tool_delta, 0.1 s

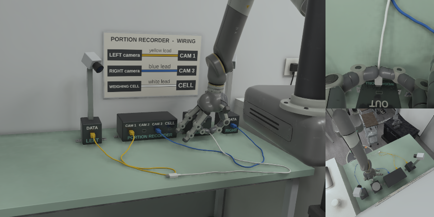R 194 390 1163, -4 99 15, -95 1 -31, 0, tips 0 -13 158, 30 108 170, 0 8 160, -30 118 162. Camera 1225, 1 25 97, 100 -4 0

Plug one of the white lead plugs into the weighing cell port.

R495502498503502500501t500503499i500503498m500495497r500499500
